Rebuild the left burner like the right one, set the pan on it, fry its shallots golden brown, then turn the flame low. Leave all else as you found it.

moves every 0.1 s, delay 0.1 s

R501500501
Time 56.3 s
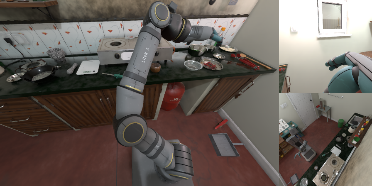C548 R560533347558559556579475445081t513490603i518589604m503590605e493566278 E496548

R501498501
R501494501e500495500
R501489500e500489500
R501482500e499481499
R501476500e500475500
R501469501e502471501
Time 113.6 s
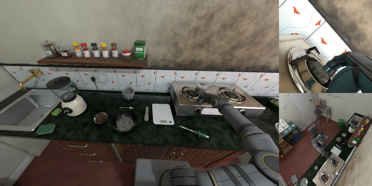C541 R615629385503590544506456590059t513504605i518576605m503575605e602592264 E503541

R498451471
R497444468e494486470
R497446471
R498456477
R499470484
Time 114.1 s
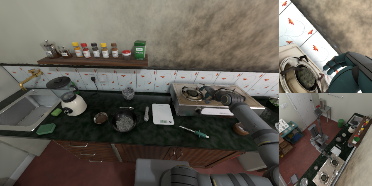C541 R609608374503590544506456590059t513504605i518576605m503575605e595583253 E503541

R499484492
hold
hold
R500499500
hold
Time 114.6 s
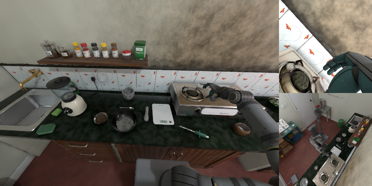C541 R609601369503590544506456590059t513504605i518576605m503575605e593582250 E503541

hold
B494497500
B483492500
B468486499
B456480498
B447476498
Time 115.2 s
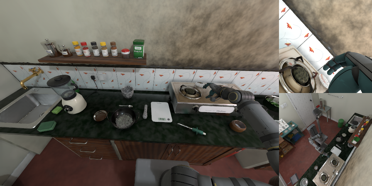C542 R615605367503590543505456590059t513504605i518576605m503575605e600585249 E503541

B444474498
R500500500 B445475498
B451478499
B460483499
B474489499
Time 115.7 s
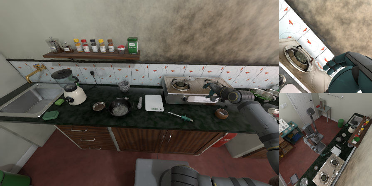C541 R614604369503590544505456590059t513504605i518576605m503575605e599585251 E503541

B488495499
hold
hold
hold
hold
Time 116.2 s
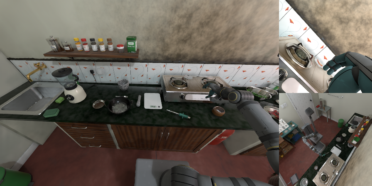C541 R609600375503590544505456590059t513504605i518576605m503575605e595581254 E503541

hold
R499500501t500499500m500501500
R493501501499500501500
R483503502498500502500t500498500i500502500m500502500
R466505504497499505500
R451508505495498507500t500497500i500502500m500502500
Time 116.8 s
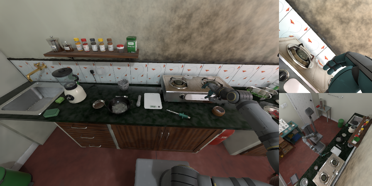C541 R606600375502590543505457590062t513502605i518577605m503577605e594580254 E503541

R438510506494498509500
R432511507493498509500t500497500i500502500m500502500e484476509
R429512507493498510500i500502500m500502500
R428512507493498510500t500498500i500503500m500503500
R428512507493498510500
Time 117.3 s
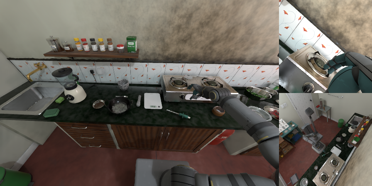C541 R581604377490593535508465594068t513499605i518579605m503579605e589571257 E503541

R428512507493498510500t500498500i500503500m500503500
R428512507493498510500
R429512507493498510500t500497500i500502500m500502500
R428512507493498511500e480484526
R428512506493498510500t500498500i500502500m500503500
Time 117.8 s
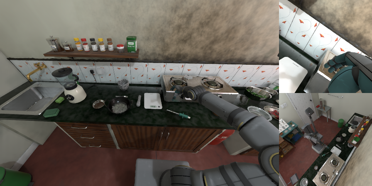C541 R552609379477594526509476597076t512495605i518584605m503583606e580561265 E503541

R428512506493498511500
R429512506493498510500t500498500i500502500m500503500
R429512507493498510500
R429512507493498510500t500497500i500502500m500502500
R428512507493498510500
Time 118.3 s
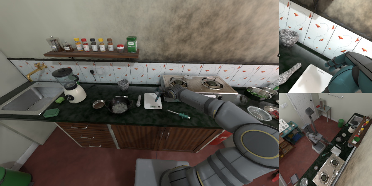C541 R523614381463592516509487599081t512492604i518587605m503587606e570556276 E503541

R429512507493498510500t500498499i500502499m500502499e475502535
R431511507494498510500
R435511506494498510500m500501500
R447509505496498508500t500499500m500501500
R461506503497499506500
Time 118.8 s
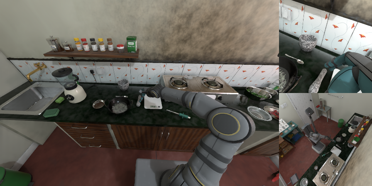C541 R496619383450587506508498600081t512490603i518586605m503589605e560556290 E503541

R478503502
hold
R497500500
hold
hold
hold
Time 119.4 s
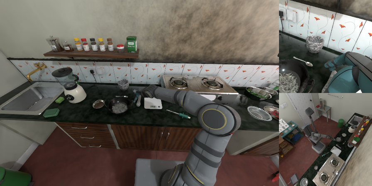C541 R487620384447585504507500600081t512490603i518586605m503589605e556557295 E503541

hold
hold
R502500499
hold
hold
R501499500
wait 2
Rt501499499i500505498
Rt501494498i500511496m500504499
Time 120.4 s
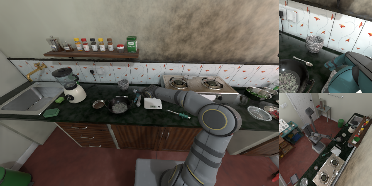C541 R488620384447585504507500600081t512490603i518586605m503589605e556557294 E503541

Rt500487493i500518490m500511494
Rt499483489i500519489m500513492
Rt498486489i500515489m501514490
Rt499492492i500511490m501512491
Rt499496496i500508492m500508494
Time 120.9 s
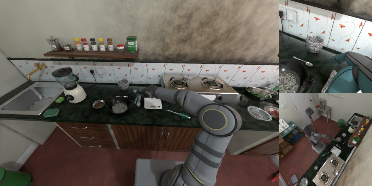C541 R488620384447585504507500600081t512471592i518606596m503605595e556557294 E503541

hold
Rt501499499i500501498
R499502501499500499500t502500500i500498501m500499500
R497507503499499497500i500498501
R493515507498498494500t500502502
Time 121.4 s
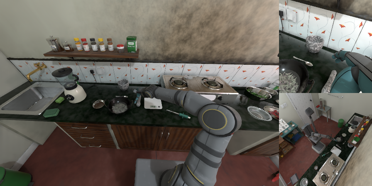C541 R488620384448585504507500600081t513469590i518610590m503610591e556557294 E503541

R487525512498498490500t500506504i500495503m500497501
R483534516497497487500t500502502i500498502m500499502
R480540519497497485500t500503503i500497503m500496504e474523536
R480542519496497484500i500497503
R480542518497497485500t500502502i500495504m500495504
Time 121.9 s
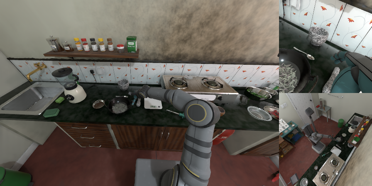C541 R482632389460592498503503600081t513473593i518606593m503607594e549562303 E503541

R482539514498498487500i500495504m500495504
R485535511499498490500t500502501
R489531506499499493500t500503501i500498501
R492527503t500503502i500497501m500498500
R494525500t500506503i500494502m500496501
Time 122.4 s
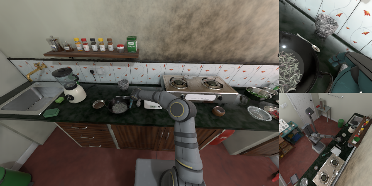C541 R476647394475597494501506600081t513477596i518600598m503601599e539572314 E503541

R494524499t500498499i500501500m500501500
R494523499t500499500i500501500m500500501
R495522499t500507503i500495502m500497501
R496519499t500501500i500499500m500499500
R497514499i500503498m500502499
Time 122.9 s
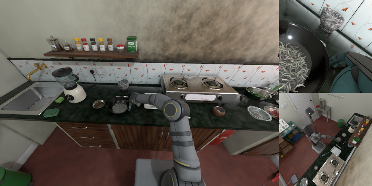C541 R474656393476597494501506600081t513482599i518595600m503598600e535576317 E503541

R498509499t500496498i500505498
hold
Rt500498500
Rt500499500
Ri501494504m500495504
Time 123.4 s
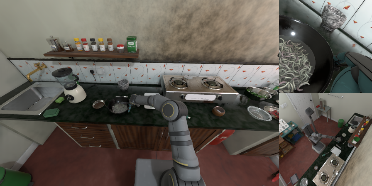C541 R473659393476597494502506600081t513478597i517601597m503601599e534577318 E503541

Ri501488507m500489507
Ri501487507m500487506
Ri501484506m500487503
Ri501496502m500488501
Ri501499500m500488500
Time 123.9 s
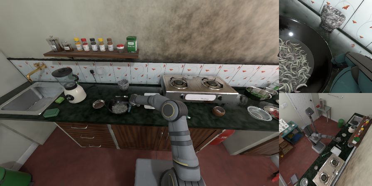C541 R473659394476597495502506600081t514478597i517592603m503585605e533577317 E503541

Rt499502501i501498501m500501500
Rt499515506i501486505m500498501
Rt500529508i501477505m500492500
Rt501538506i501470505m500486499
Rt501534504i501473503m500490499
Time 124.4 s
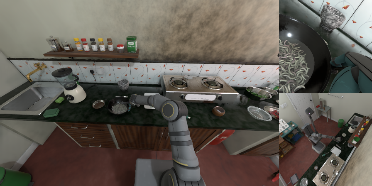C541 R473659394476597495502506600081t515488602i516588605m504577606e533577317 E503541

Rt498539502i501468502m500487499
Rt497540501i501469502m500489499
Ri501470501
hold
hold
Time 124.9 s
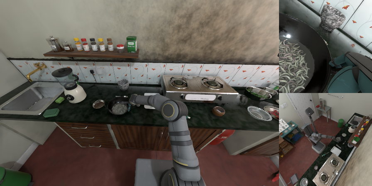C541 R473659393476597495502506600077t514489603i516582606m504575605e534577317 E503541

R499502500500499501500i501476501m500488499
R499501500500499503500
R499501500499500506500
R499500500499500509500
R499500500499501511500
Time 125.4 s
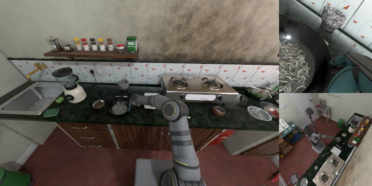C541 R473659393472596494501507600076t513490603i517581606m505576605e535577318 E503541

R498499500499501513500
R498499500499501513500e516505503
R498499500499501513500t502538500m499486499
R498498500499501512500
R499497500499501511500
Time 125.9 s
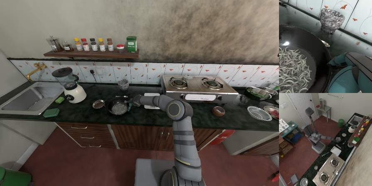C541 R472659393457590492501509600075t512490603i517581606m504575605e540579318 E503541

R499495500499501510500t504538501i500476501m499487500
R499493500499500508500
R500490500
R500488501t505537501m499489500
R501486500
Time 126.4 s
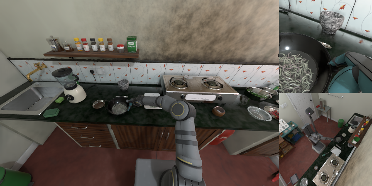C541 R471657393449585491501511599075t510490603i516581606m504575605e544580319 E503541

R501486500t508537500
R501488500t511537501m500488499
R501490500
R502490500500500504500
Rt511537501i501476501m499489500
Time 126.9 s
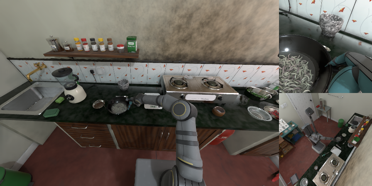C541 R471654393449586491501511599075t509491603i515581606m504575605e545579318 E503541

hold
R501496500500500504500t512536501
hold
hold
R501493499
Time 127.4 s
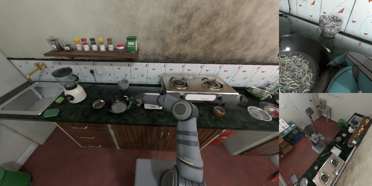C541 R471653393448585491501511599075t511490603i514581605m503575605e546579318 E503541

R502489499
R503480499501500503500
R505472500t512536501
R511466501
R517462501
